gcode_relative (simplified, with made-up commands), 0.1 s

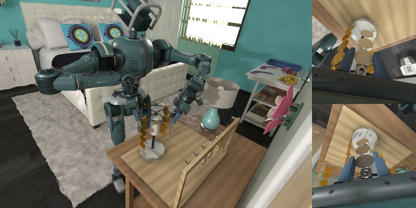R 351 -175 258, 16 21 -96, -78 62 1, 41. L 465 -33 256, -22 -28 -94, 78 -63 1, 41. Base. Camera 923 -577 750, -64 58 -51, 63 77 9

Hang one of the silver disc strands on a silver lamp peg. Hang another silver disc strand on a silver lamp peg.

T1 G91 G1 X0.2 Y0.7 Z-0.4 A-1.1 B0.9 C0.0 S35.0
T2 G91 G1 X0.0 Y0.0 Z0.0 A0.0 B0.0 C0.0 S35.0
